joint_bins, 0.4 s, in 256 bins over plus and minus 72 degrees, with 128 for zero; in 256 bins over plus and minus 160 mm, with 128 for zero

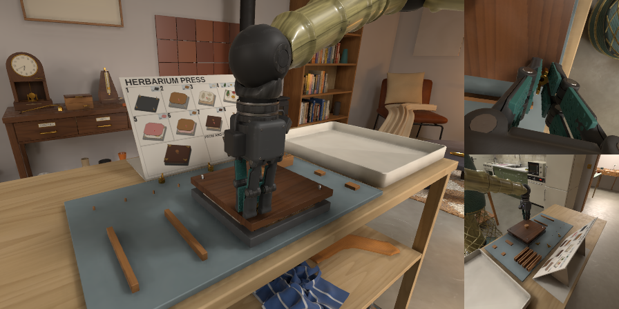R joints 109 42 61 114 97 70 -166, 669 -143 910, 0 0 -100, -80 60 0, 12. Torso joints 640. Base. Camera 539 235 1140, 39 -86 -34, -91 -42 1

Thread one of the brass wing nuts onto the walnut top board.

128 128 128 128 128 128 128 0 128 128 128 128
